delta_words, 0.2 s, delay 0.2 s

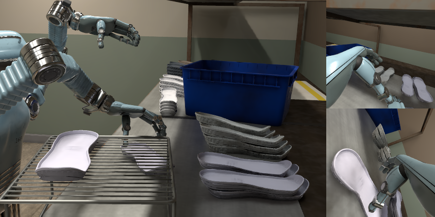R -61 428 1277, 26 88 -39, 87 -4 50, 108, tips 16 23 127, 24 155 127, 6 155 127, -11 157 122, -28 156 103. L -150 110 1384, 40 67 -62, -89 13 -43, 108, tips 16 -23 126, 25 -155 127, 7 -155 127, -11 -156 122, -28 -156 103. Camera 1459, 0 24 97, 100 -2 0

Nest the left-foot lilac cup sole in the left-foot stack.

R left 2 up 28 near 11 cw 1t500500500i500500500m500500500r500500500l500501501 L right 10 down 22 away 7 tipaway 3 cw 5 tipright 5
